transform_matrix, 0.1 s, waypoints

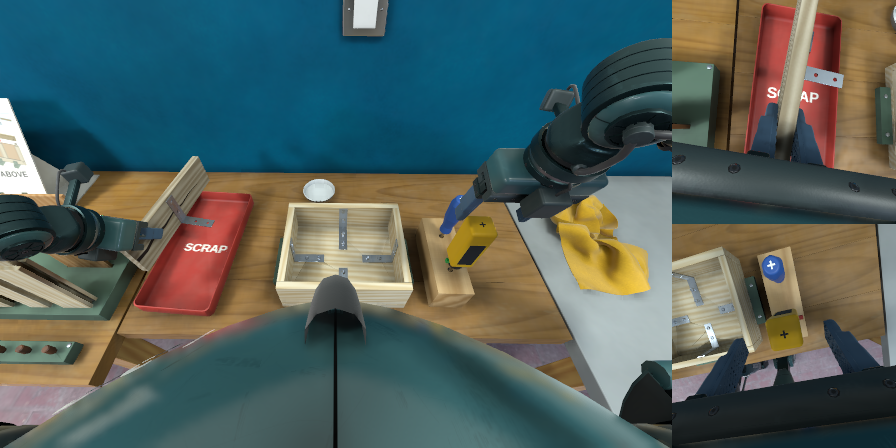R 365 -237 1039, 26 -1 -97, -4 -100 0, 83. L 409 358 928, 57 -9 -82, -17 -99 -1, 15. Base. Head 0 52. Camera 104 0 1344, 62 0 -79, 0 -100 0
right matrix: 0.965 -0.036 0.261 0.365 -0.034 -0.999 -0.011 -0.237 0.262 0.002 -0.965 1.039; gripper: 0.083
left matrix: 0.806 -0.171 0.566 0.409 -0.147 -0.985 -0.088 0.358 0.573 -0.012 -0.820 0.928; gripper: 0.015
base: 0.000 0.000 0.000
head: -0.001 0.908

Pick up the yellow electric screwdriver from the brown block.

right matrix: 0.965 -0.038 0.260 0.365 -0.036 -0.999 -0.013 -0.237 0.260 0.004 -0.966 1.038
left matrix: 0.799 -0.211 0.564 0.407 -0.178 -0.977 -0.115 0.360 0.575 -0.009 -0.818 0.900; gripper: 0.000
